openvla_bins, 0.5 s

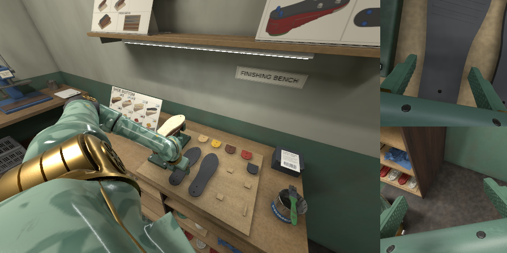R 463 595 126, 14 1 99, 97 -20 -14, 110. L -48 205 675, 14 60 78, 87 29 -39, 75. Base. Head 52 37. Camera 615, 0 -79 -61

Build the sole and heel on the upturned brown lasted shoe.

128 128 128 128 128 128 255 128 132 131 128 128 128 174 128 128 128 128 128
